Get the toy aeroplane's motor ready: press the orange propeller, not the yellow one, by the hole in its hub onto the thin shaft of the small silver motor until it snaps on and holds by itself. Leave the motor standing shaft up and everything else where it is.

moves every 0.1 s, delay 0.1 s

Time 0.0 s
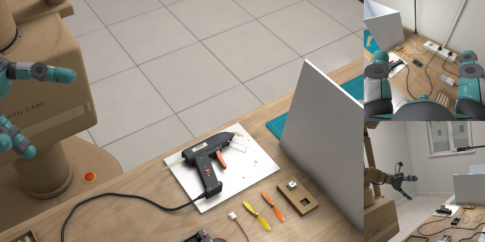C550 R447608339584538462448538424133t500420620i570540620m430540620e389512419

hold
R503501501496498502500t500504500i497498500m503498500
R508504501491496506500t500507500i494496500m506496500
R514507502485493511500t500510500i491495500m509495500
R518509503479490514500t500511499i491495499m509495499
R521510504475487516500t500511499i491495499m509495499
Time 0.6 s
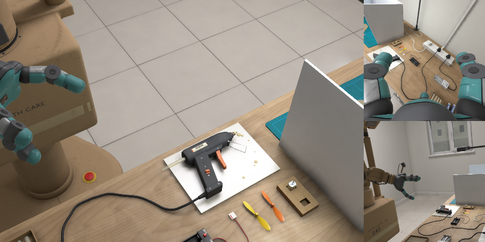C550 R452611340583542462453514413120t500430620i561535620m439535620e391512418

R522511504474486518500t500511499i491495499m509495499
R523512504473486519500t500511500i491495500m509495500
R523512504473485519500t500511500i490494500m510494500
R524512504474484518500t500512500i489494500m511494500
R523512504475483518500t500512500i490494500m510494500
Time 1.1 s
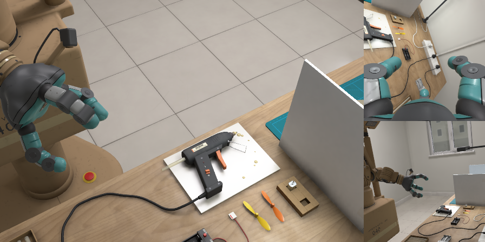C550 R465618342578549461482457411089t500446619i548528620m452528620e396513413

R523512504475483519500t500512500i490494500m510494500
R523512504475483519500t500512500i490494500m510494500
R524511504476482519500t500512500i490494500m510494500
R523511504476482519500t500512500i489494500m511494500
R523512504477481518500t500512500i489494500m511494500
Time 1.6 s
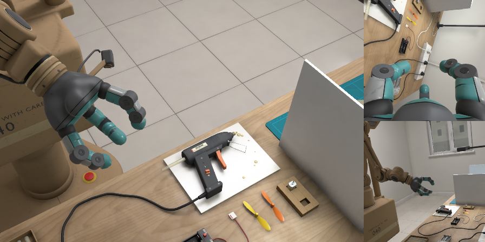C550 R477624344572557460529423442057t500463620i535520620m465520620e404515410

R523512504477481518500t500512500i489494500m511494500
R524512504477480519500t500512500i489494500m511494500
R524512505478480519500t500507500i489494500m511494500
R523512504479479519500t500505500i494497500m506497500
R523512504479479519500t500504500i494497499m506497499
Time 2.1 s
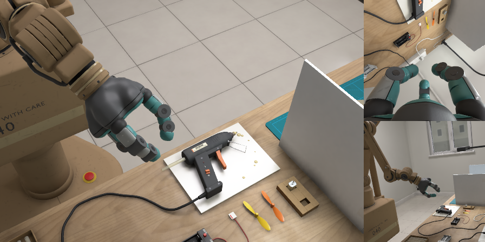C550 R490631346566564461567426494028t500477620i521512621m479512621e413518407

R524511504479478519500t500504498i495497497m505497497
R524511504479478518500t500508496i490494493m510494493
R523512504480478518500t500502499i497498498m503498498
R523512504480477519500t500499501i501500501m499500501
R524512504480476519500
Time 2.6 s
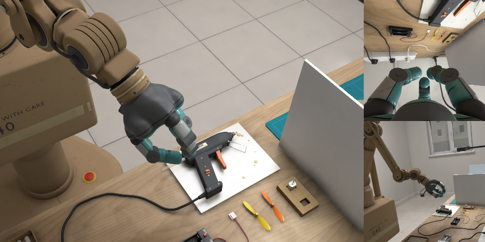C550 R502638348559570460578461548014t500482618i515509617m485509617e423523405

R523512504481476519500
R523512504482476519500
R523512504482476518500
R524512504483475518500
R524512504483475519500
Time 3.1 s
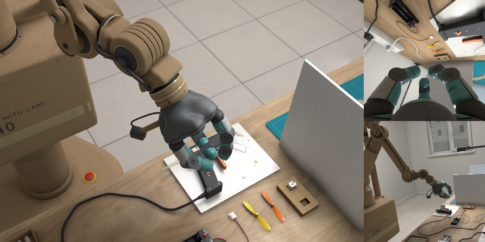C550 R515644350552576461553508585019t500480619i517510619m483510619e432528404

R524511504484475519500
R523511504484474519500
R523512504485473519500
R524512504485473518500
R524512504486473518500
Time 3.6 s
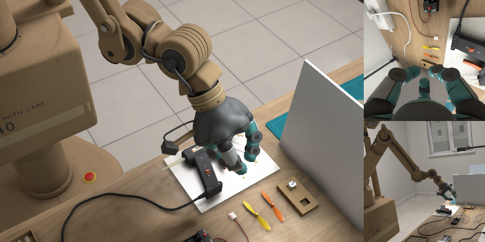C550 R527651352544581461499544590019t500480619i517510619m483510619e442535404

R523512504486473518500
R521511503488475517500
R519509503490478515500
R515507503492482512500
R511505502494487508500
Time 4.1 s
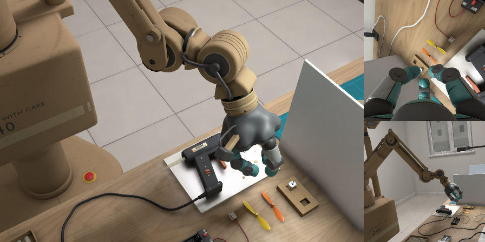C550 R538656354537584461450553568019t500480619i517510619m483510619e450542405

R506503501497492505500
hold
hold
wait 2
Rt500490501
Rt500485500
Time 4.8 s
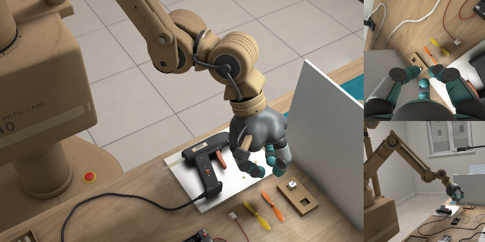C550 R540657355536585461443553563019t500480619i517510619m483510619e451544405

Rt500484500
Rt500486500
hold
hold
hold
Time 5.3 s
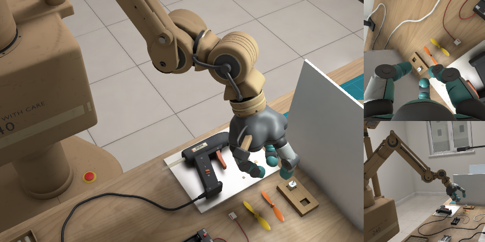C550 R540657355536585461443553563032t500461620i517510619m483510619e451544405

hold
hold
R502504497502500502500
R504508493504500504500
R506513488507500506500
R507517485509500507500
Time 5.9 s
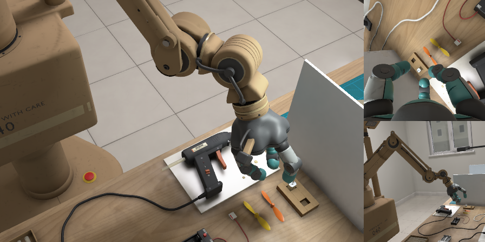C550 R541660353532588465441548565033t500459620i517510619m483510619e453547402

R509520484510500508500
R509520484510500509500
R506520488508500507500
R503519494505500503500
R501515498502500501500
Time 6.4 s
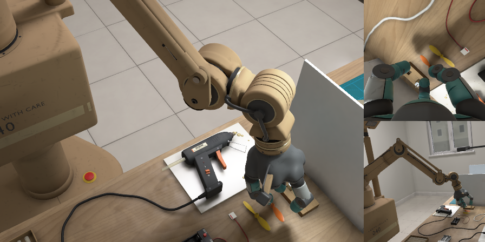C550 R545671345520596479436528571033t500459620i517510619m483510619e459560395

R500511499
R500507500
R500504500
R500502500
R499501500
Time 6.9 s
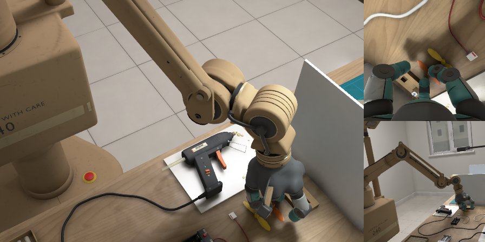C550 R545675345519596480436527571033t500459620i517510619m483510619e460563394

hold
hold
hold
Ri498499500m502499500
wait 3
Ri498499500m502499500
hold
hold
Ri498499500m502499500
hold
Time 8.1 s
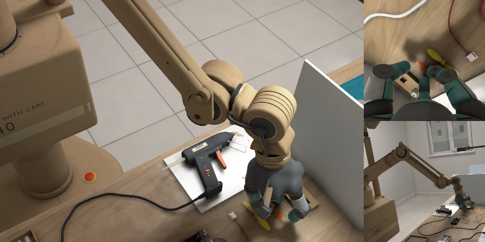C550 R545676345519596480436527571028t500459620i514508619m486508619e460563394

hold
Ri498499500m502499500
R500500500
hold
R500501500
Ri498499500m502499500
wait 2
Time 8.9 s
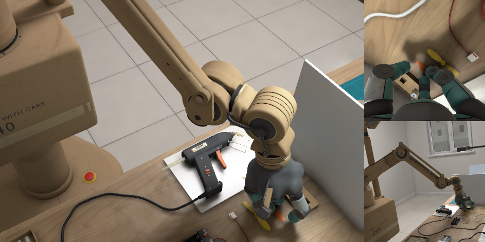C550 R545676345519596480436527571025t500459620i512507620m488507620e460564394

R500500501
Ri498499500
R500501500i498499499m502499499
hold
hold
hold
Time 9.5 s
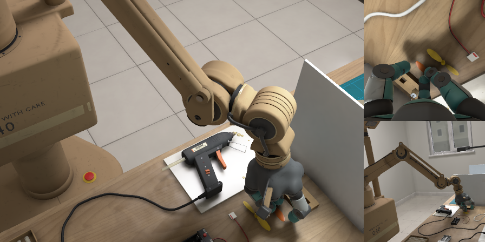C550 R545676345519596480436527571022t500459620i510506619m489506620e460564394

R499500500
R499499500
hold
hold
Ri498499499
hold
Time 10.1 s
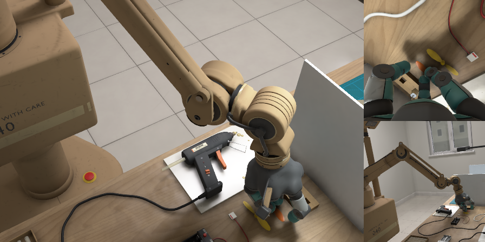C550 R545676345519596480436527571022t500459620i510506620m489506620e460564394

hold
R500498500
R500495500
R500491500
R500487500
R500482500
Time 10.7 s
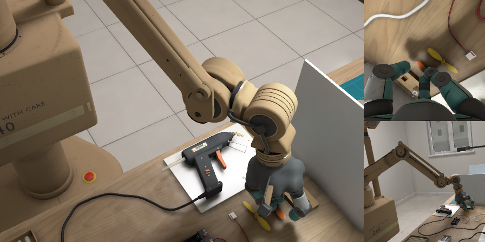C550 R545673345519596480436527571021t500459620i509505619m490506620e459561395

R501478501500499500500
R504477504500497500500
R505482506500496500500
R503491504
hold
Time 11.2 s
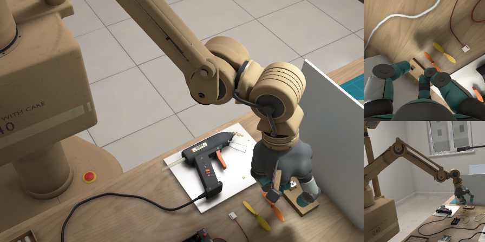C550 R547664347520596481433527569021t500459620i509505619m490506619e457556397

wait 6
Rt500503500i507504501m493504501
Rt500506499i516509500m485509500
Rt500509500
Rt500505500
Rt500505500
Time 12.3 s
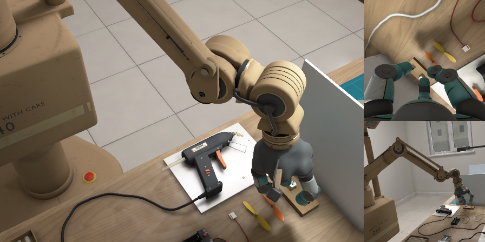C550 R547664347520596481433527569033t500466620i520511619m480512619e457556397

Rt500500499i503502500m498501500
Rt500502499i498499499m503498499
Rt500502500i499500501m501499500
Rt500506501i497498501m503498501
Rt500508501m503498501
Rt500510500i496498500m504498500
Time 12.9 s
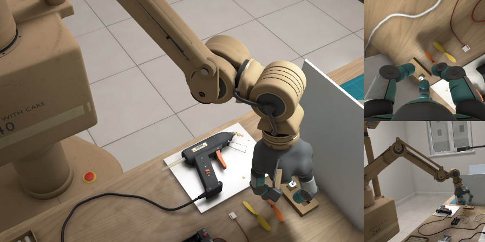C550 R547664347520596481433527569033t500471620i523513620m478513620e457556397

Rt500506500i495497500m504498500
Rt500502499i497498499m503498499
Rt500506497i491495495m509495495
Rt500502500i498499500m501499500
Rt500504498i495497497m505497497
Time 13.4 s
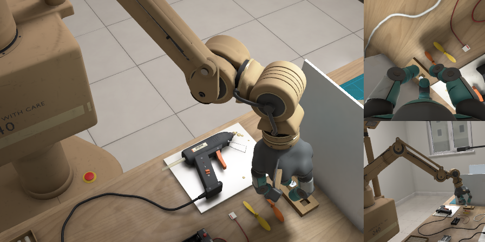C550 R547664347520596481433527569018t500480619i516509618m484509618e457556397

Rt500506496i492496494m507496494
Rt500499501i502501501m498501501
hold
hold
hold
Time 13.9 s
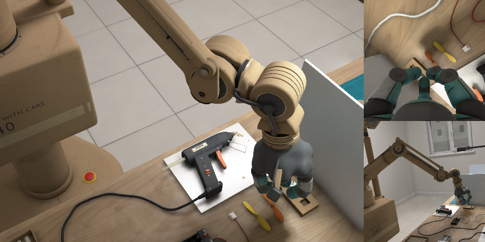C550 R547664347520596481433527569015t500481619i515509618m485509618e457556397

hold
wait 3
Rt500492500
Rt500485499
Rt500485500
Rt500486500
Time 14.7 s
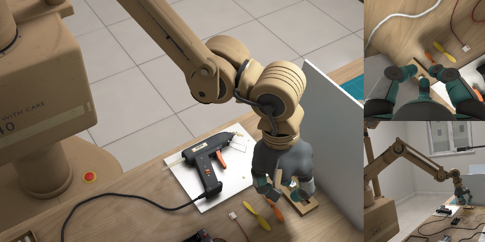C550 R547664347520596481433527569027t500469619i517510619m483510619e457556397

hold
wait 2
Rt500499500
hold
hold
R498506498
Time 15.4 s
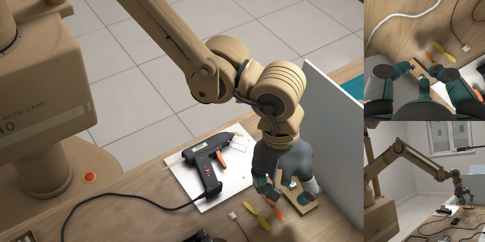C550 R547664347520596481433527569032t500460620i517510619m483510619e457556397

R496513497500501500500
R496519496
R497520497
R498518499
R499513500
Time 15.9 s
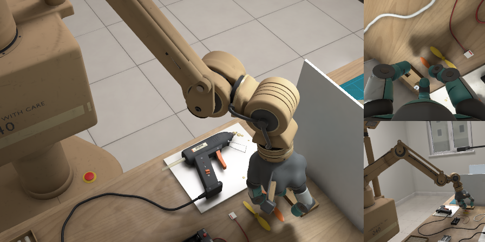C550 R545673345520596481433527569032t500460620i517510619m483510619e459561395

R499508500
R500505500
hold
hold
R499500500
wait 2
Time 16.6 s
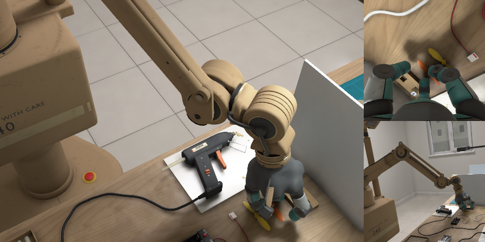C550 R545676345520596481433527569032t500460620i517510619m483510619e460563394

hold
Ri498499500m502499500
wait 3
Ri498499500m502499500
hold
hold
Ri498499500m502499500
hold
hold
Ri498499500m502499500
hold
R500500500
hold
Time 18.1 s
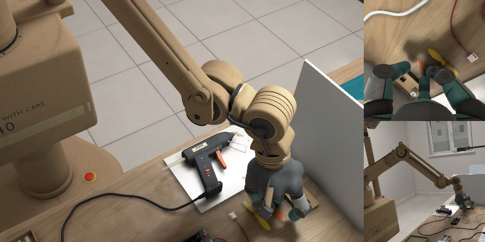C550 R545676345520596481433527569025t500460620i513507620m487507620e460563394

R500501500i498499499m502499499
hold
hold
Ri498499499m502499499
R499500501
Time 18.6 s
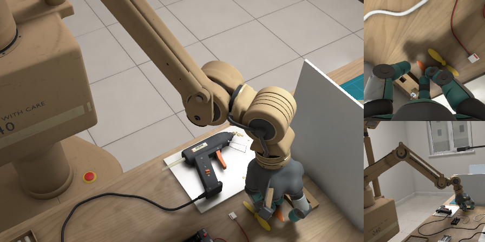C550 R545676345520596481433527569023t500460620i511506619m489506619e460564394

hold
R500500500
Ri498499499
Rm502499499
hold
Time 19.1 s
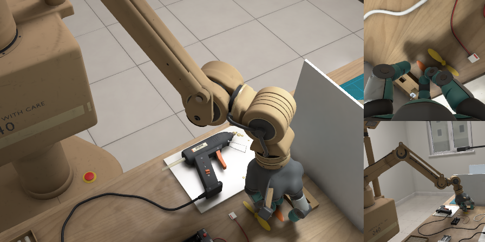C550 R545676345520596481433527569021t500460620i510506619m490506619e460564394

hold
hold
R500499500
R500498500
hold
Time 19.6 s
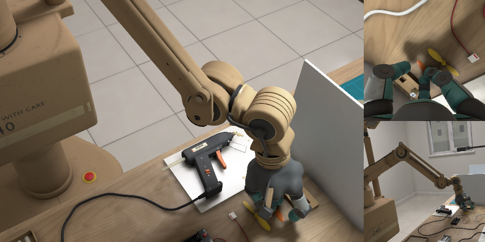C550 R545676345520596481433527569021t500460620i510506619m490506619e460564394

R499497500
R499496500
R500495500
R500495500
R500496501
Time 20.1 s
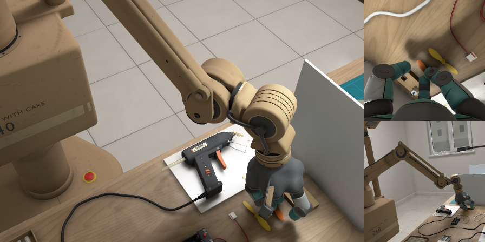C550 R545674345520596481433527569021t500460620i510506619m490506619e459562394

hold
hold
hold
R500498500
R500495500
R499492500
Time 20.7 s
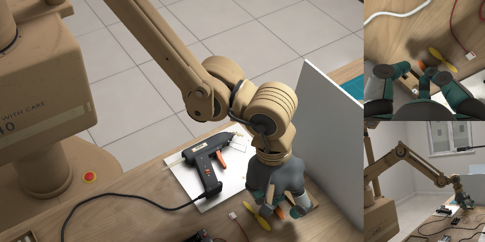C550 R545673345520596481433527569021t500460620i510506619m490506619e459562395

R499488500
R500484500
R502480501
R505480505500497500500
R509482509500494500500
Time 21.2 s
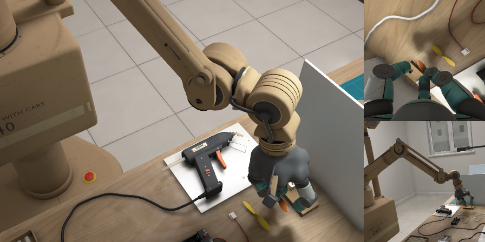C550 R546664346520596481432527568021t500460620i510506619m490506619e457556396

R514488513500492500500
R516494514500490500500
R515498514500491500500
R513500512500492500500
R510500509500494499500
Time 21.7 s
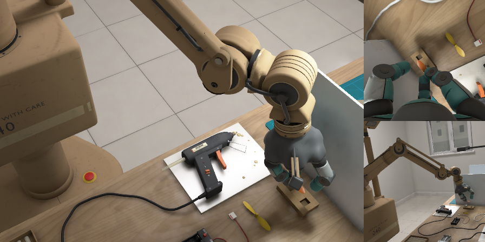C550 R554661353522596485422527557021t500460620i510506619m490506619e459557399

R507500506500496499500
R503500504
R501500502500499500500
hold
hold
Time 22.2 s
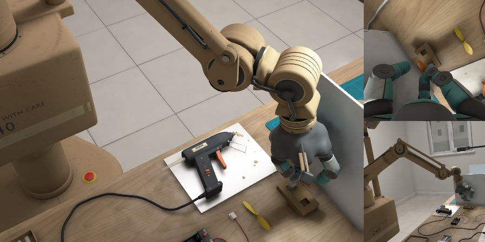C550 R556662355523596485420527554021t500460620i510506619m490506619e459558400

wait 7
R500502500499500500500
R500506500497500501500
R500508500497500501500
R500508501498500501500
R499507500
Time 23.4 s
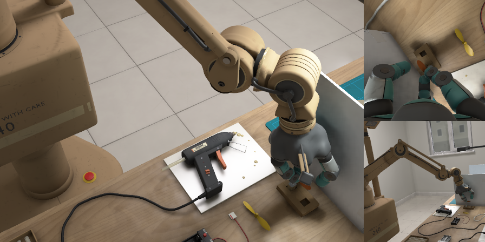C550 R556664355522596482420528553021t500460620i510506619m490506619e461559400

R499506500499500500500
R500505500
R500503500
R500502500
hold
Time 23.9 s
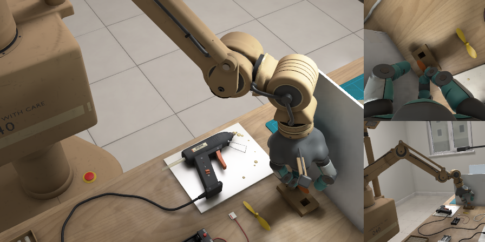C550 R556667355522596481420529553021t500460620i510506619m490506619e461561400

hold
R499500500
R499501500
hold
hold
hold
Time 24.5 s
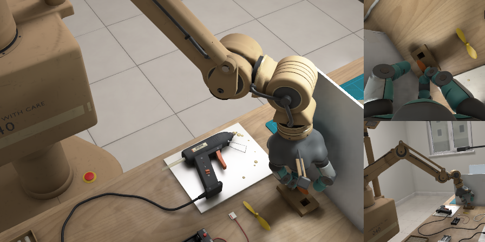C550 R556668355522596481420529553021t500460620i510506619m490506619e461561400

R500500500
R500501500
R500502500
hold
hold
hold
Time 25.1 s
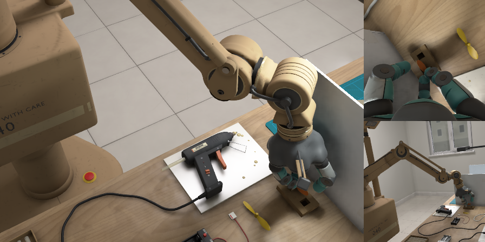C550 R556668355522596481420529553021t500460620i510506619m490506619e462562400

Rt500504500i506503503m494504503
Rt500507500
Rt500510500
Rt500509500i509505501m491505501
Ri511506499m490506499
R499499500
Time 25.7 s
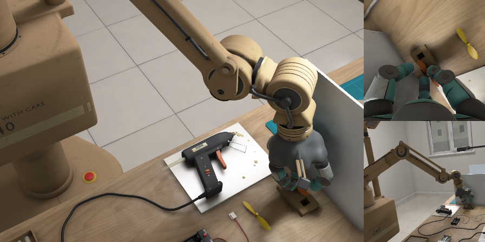C550 R556668355522596481420529553025t500470620i517510621m483510621e462562400

R498498499i507504499
R498496499
R497496499502500500500m498501500
R497497500505501501500
R497497499508501502500
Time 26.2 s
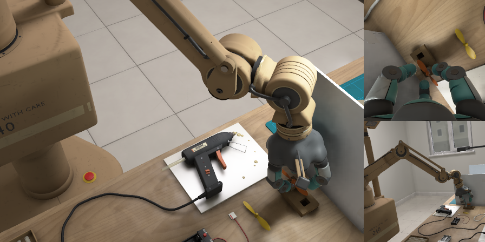C550 R555667354522596483420527553035t500472620i524514620m476514620e461561399

R497497500511501502500
R496497500510501501500
R495498501506501501500
R496499501503501501500
hold
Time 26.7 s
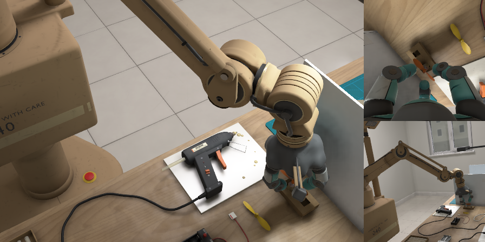C550 R553666355519598497421517558036t500472620i525514620m476514620e460561396

hold
hold
Rt500513500i492496499m508496499
hold
Rt500513499i492496499m508496499
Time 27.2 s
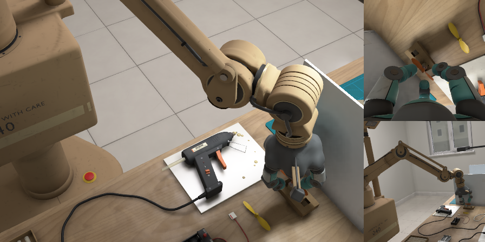C550 R553666355518598497421517559025t500479621i521512620m479512620e460562396

Rt500512498i492496499m508496499
Rt500512496i492496498m508496498
Rt500507498i492496498m508496498
Rt500503499i492496497m508496497
Ri493496497m507496497
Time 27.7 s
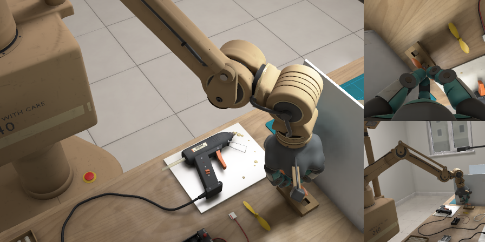C550 R553666355518598497421517559003t500492618i512507618m488507618e460562396

Ri493496497m507496497
Ri493496497m507496497
Ri493496496m507496496
Ri493496496m507496496
Ri493496496
R503500502m506497497
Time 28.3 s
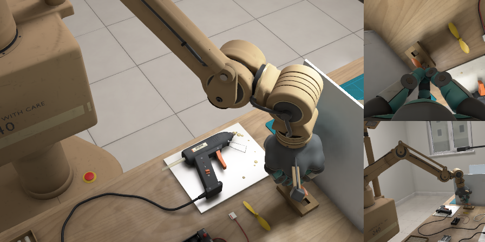C550 R553666355518598497421517559000t500490619i509505619m491505619e460562396

R505501503i495497497m505497497
R504502503
R501503501
R499504500i495497497
R499504500
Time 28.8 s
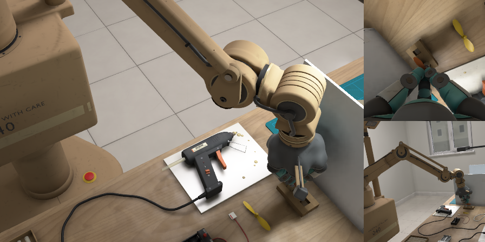C550 R554667356518598497421517559000t500489620i509505619m492505619e461563396

R500503500
R500503500
R500504500t500503498i495497496m503499498
R500505500t500504498i493496495m500500499
R500505500t500506497i493496494m498501501
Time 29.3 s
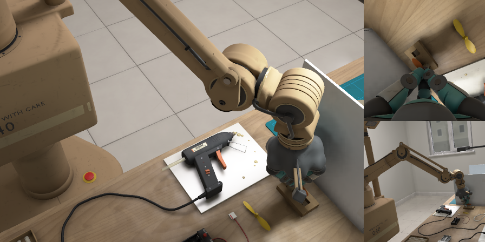C550 R554669355519598497421517559000t500490619i506503618m496502616e461564396

R500506500t500508495
R500507500t500509495i495497496m498501502
hold
R501507500t500506496i495497497
Rt500504497m501500499
